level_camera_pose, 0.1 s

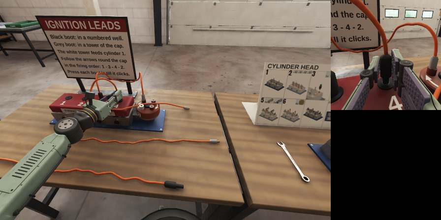R -229 353 525, 38 2 92, 92 0 -38, 18. Base. Camera 501, 0 65 76, 100 0 0
R443588381538502592592500462018 B500500500

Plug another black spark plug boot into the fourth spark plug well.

R443590382538502592592500462000
